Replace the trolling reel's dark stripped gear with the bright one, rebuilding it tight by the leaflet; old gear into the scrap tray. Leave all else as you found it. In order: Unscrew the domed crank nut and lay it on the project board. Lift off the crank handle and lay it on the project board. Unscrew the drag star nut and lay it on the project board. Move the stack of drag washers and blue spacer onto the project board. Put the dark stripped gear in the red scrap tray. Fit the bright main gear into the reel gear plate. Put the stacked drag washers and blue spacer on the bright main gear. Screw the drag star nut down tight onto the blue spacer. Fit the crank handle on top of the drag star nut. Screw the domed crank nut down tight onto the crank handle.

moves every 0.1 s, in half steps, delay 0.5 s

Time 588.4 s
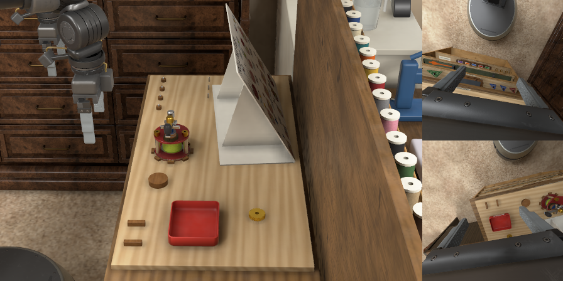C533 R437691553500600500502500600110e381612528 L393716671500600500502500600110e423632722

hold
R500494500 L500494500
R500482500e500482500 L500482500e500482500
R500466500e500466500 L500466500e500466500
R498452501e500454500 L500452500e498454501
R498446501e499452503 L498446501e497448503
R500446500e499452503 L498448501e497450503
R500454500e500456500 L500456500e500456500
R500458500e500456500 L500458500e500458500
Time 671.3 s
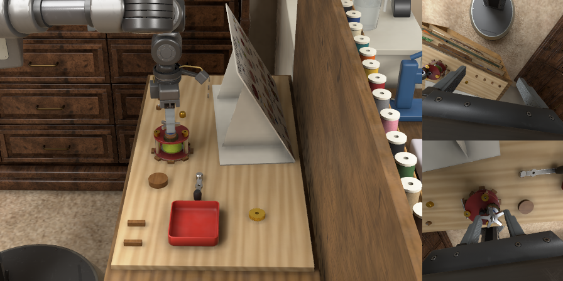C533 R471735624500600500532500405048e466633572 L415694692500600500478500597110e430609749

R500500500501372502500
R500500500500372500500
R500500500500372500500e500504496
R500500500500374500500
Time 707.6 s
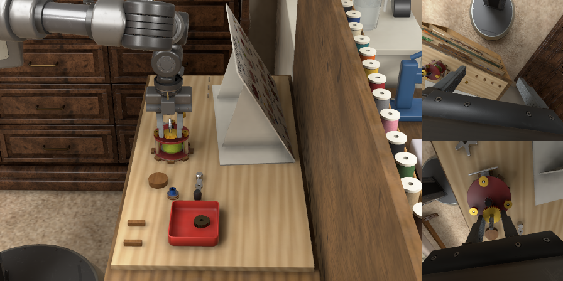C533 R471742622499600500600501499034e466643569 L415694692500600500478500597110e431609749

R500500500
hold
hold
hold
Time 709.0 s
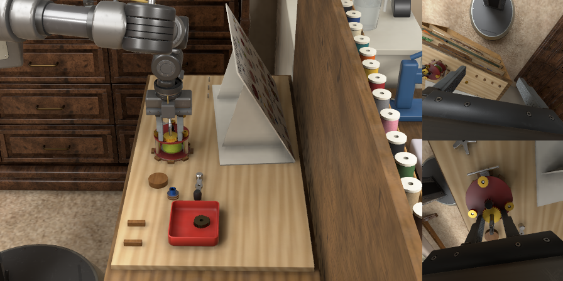C533 R470744622500600500600500499044e466644570 L415694692500600500478500597110e431609749

R500452500
R500428500
R500416496499500498495
R500426485
R501446462500500500500
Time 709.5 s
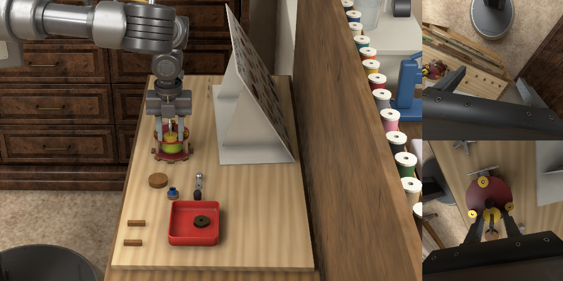C533 R471743622500600500600500499040e466643569 L415694692500600500478500597110e431609749

R503468431
R504486404e457488412
R505496391e451494412
R506504393
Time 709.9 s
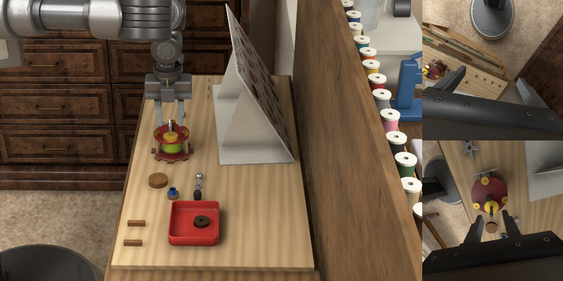C533 R471729621500600500600500499039e464633566 L415694692500600500478500597110e431609749

R505516400
R504538413
R505566435
R502584455
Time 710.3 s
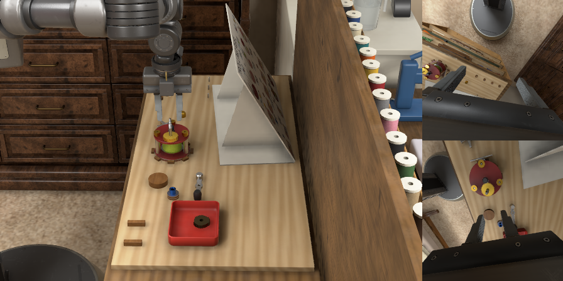C533 R472723607500600500600500499035e456630550 L415694692500600500478500597110e431609749

R502586475
R502572488
R499550498
R498530501
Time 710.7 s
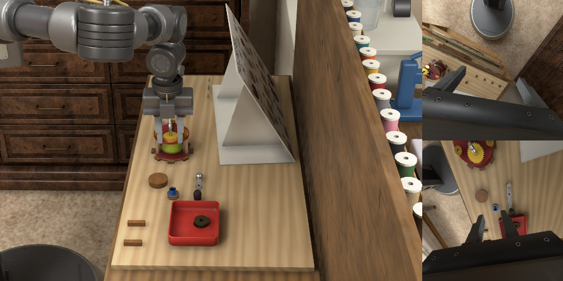C533 R473728587500600500600500499035e448636537 L414694692500600500478500597110e430609749

hold
hold
hold
R501514502
